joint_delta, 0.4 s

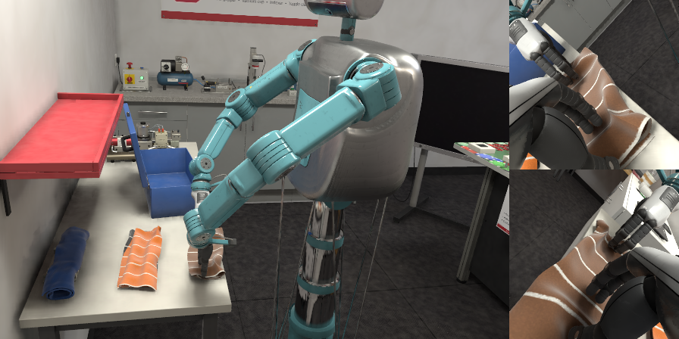R joints 50 25 -97 66 102 -28 -64, 389 -70 28, 0 1 -100, 10 99 1, 43, tips 15 18 124, 21 75 126, 4 75 126. L joints 65 20 -128 55 -20 32 71, 405 119 28, 0 -1 -100, 9 100 -1, 42, tips 15 -18 124, 21 -75 125, 4 -76 126. Torso joints 540. Base. Camera 512 1192 768, -20 -91 -37, -98 19 6

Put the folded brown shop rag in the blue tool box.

R560541462606434499630500t500501500i500500500m500500500 L582539457633492438565499t500500500i500500500m500500500
